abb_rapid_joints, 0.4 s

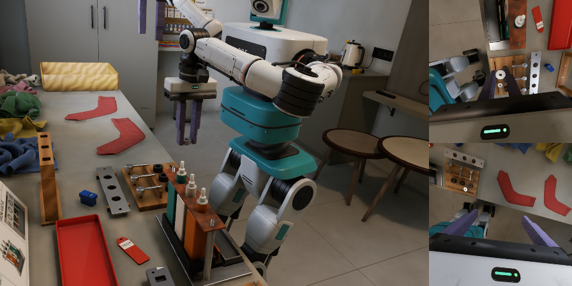R joints 148 57 -106 106 130 -113 53, 330 -283 1194, 0 0 -100, 0 -100 0, 128. L joints 93 35 -81 113 -84 99 -15, 391 116 977, 0 0 -100, 100 -8 0, 27. Torso joints 346. Base. Camera 845 884 1362, -53 -75 -40, -84 54 10
T_ROB_R: MoveAbsJ [148.0,56.6,-106.3,105.8,130.0,-112.7,52.8], vmax, fine, tool0;
T_ROB_R: g_MoveTo 128.0;
T_ROB_L: MoveAbsJ [93.0,35.0,-81.0,113.5,-83.6,98.8,-15.3], vmax, fine, tool0;
T_ROB_L: g_MoveTo 26.8;
Set_torso [345.6];
Set_base [0.0,0.0,0.0];

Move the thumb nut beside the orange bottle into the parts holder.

T_ROB_L: MoveAbsJ [85.0,28.1,-86.2,113.7,-93.7,93.1,-59.1], vmax, fine, tool0;
T_ROB_L: g_MoveTo 0.0;
